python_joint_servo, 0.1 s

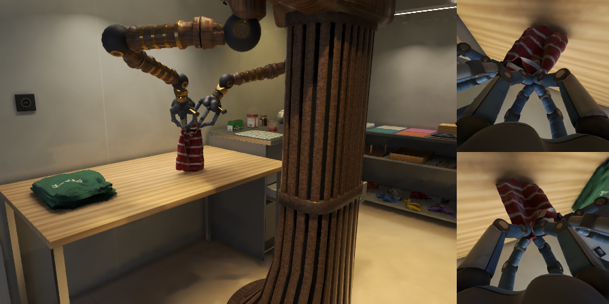R joints 49 82 -107 116 58 -48 32, 694 -69 1071, 39 40 -83, 58 59 56, 8, tips 0 -15 173, 13 -2 173, 0 12 172, -12 -3 171. L joints 40 90 -112 115 55 -44 47, 693 24 1071, 39 -39 -83, -60 58 -56, 3, tips 0 14 175, 11 2 173, -3 -9 171, -10 2 172. Torso joints 495. Base. Camera -684 1085 1319, 69 -69 -22, -71 -70 0
right.servo_j([0.850, 1.432, -1.861, 2.021, 1.008, -0.842, 0.560])
right.gripper.move(0.008)
right.move_thumb(0.000, -0.015, 0.173)
right.move_index(0.013, -0.002, 0.173)
right.move_middle(0.000, 0.012, 0.172)
right.move_ring(-0.012, -0.003, 0.171)
left.servo_j([0.704, 1.565, -1.953, 2.009, 0.951, -0.761, 0.813])
left.gripper.move(0.003)
left.move_thumb(0.000, 0.014, 0.175)
left.move_index(0.011, 0.002, 0.173)
left.move_middle(-0.003, -0.009, 0.171)
left.move_ring(-0.010, 0.002, 0.172)
torso.move(0.495)
base.move(0.000, 0.000, 0.000)

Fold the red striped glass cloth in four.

right.servo_j([0.853, 1.401, -1.877, 2.015, 0.953, -0.841, 0.571])
right.gripper.move(0.000)
right.move_thumb(0.000, 0.004, 0.159)
right.move_index(-0.016, 0.000, 0.150)
right.move_middle(0.000, -0.017, 0.150)
right.move_ring(0.016, 0.000, 0.151)
left.servo_j([0.706, 1.528, -1.967, 2.002, 0.886, -0.764, 0.836])
left.gripper.move(0.000)
left.move_thumb(0.000, -0.008, 0.158)
left.move_index(-0.019, 0.000, 0.149)
left.move_middle(0.000, 0.019, 0.149)
left.move_ring(0.019, 0.000, 0.148)
